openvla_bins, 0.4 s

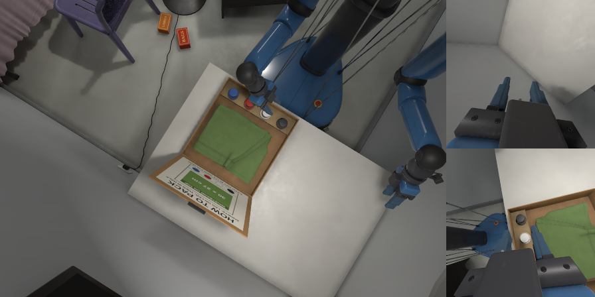R 190 -162 1234, 49 39 78, -57 82 -4, 43. L 565 171 1092, -15 65 75, 20 -72 67, 44. Base. Camera 1445, 0 -5 -100

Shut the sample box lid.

114 142 107 120 113 133 124 128 128 128 128 128 128 118 128 128 128
